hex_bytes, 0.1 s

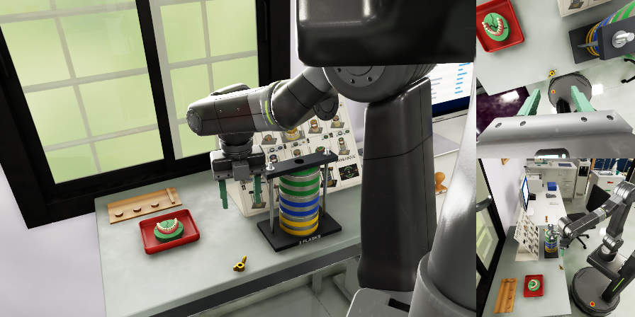R -26 486 701, 0 100 0, 98 0 18, 62. Camera 684, -3 48 88, 100 7 0

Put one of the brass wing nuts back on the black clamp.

7F07DB91780980066C702
